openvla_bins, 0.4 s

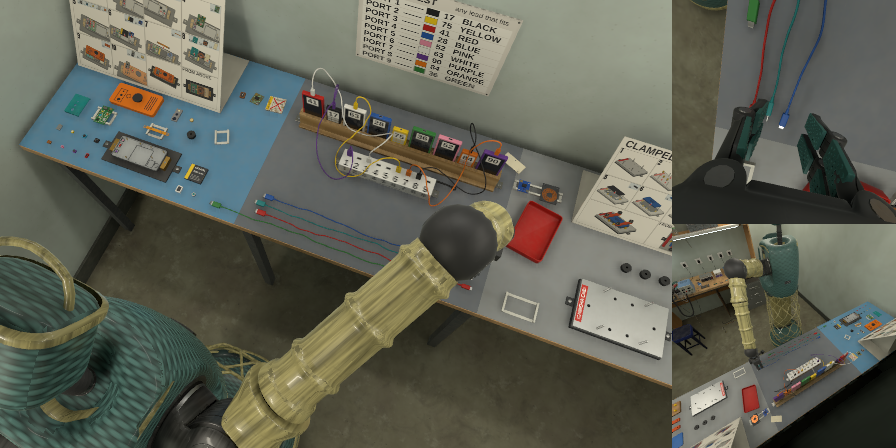R 379 104 1434, -1 38 92, 37 -86 36, 51. Base. Camera 2242, 0 -38 -93

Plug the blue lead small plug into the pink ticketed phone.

130 135 157 128 130 134 47 128 128 128
